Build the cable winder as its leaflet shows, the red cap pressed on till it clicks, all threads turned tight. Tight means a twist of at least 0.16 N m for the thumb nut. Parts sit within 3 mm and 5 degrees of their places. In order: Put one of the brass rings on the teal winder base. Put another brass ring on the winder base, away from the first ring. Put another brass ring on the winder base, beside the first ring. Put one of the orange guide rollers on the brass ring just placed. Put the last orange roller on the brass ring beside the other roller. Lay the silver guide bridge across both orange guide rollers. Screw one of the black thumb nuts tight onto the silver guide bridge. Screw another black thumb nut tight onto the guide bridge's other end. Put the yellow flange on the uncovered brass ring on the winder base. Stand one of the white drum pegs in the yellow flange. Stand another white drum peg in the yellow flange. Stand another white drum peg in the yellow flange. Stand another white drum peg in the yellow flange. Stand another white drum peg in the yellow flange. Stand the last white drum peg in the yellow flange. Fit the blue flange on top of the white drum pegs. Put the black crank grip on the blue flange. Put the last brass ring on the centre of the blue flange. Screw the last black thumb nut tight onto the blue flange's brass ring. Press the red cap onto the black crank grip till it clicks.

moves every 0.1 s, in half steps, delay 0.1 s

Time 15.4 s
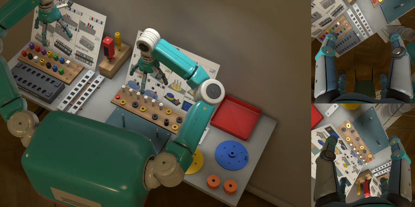C555 R499829507500600501407500536126t500427623i572500623m500572623r428500623e553806469 L407800546499600500593501463126t500573623i573500623m500427623r427500623e354781512

L497498499 B500489486
R494496497 L493496495
R496496497
hold
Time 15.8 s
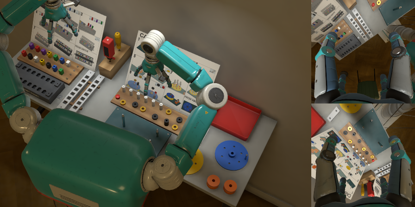C555 R501829506500600501408500539126t500427623i572500623m500572623r428500623e554806466 L410800548499600500592501461126t500573623i573500623m500427623r427500623e356781514

hold
hold
hold
hold
